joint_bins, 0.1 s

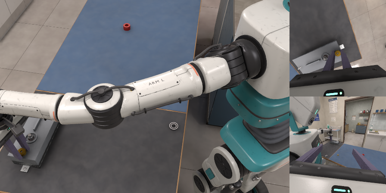R joints 22 47 37 130 -45 89 -5, 275 -197 428, 16 97 -19, 97 -19 -16, 128. L joints 47 85 -50 35 -90 85 165, 261 795 77, 0 0 -100, -59 80 0, 23. Torso joints 403. Base. Camera -312 654 883, 57 -29 -77, -46 -89 0

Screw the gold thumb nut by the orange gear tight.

128 128 128 128 128 128 128 255 128 128 129 128 128 128 94 25 128 128 128 128
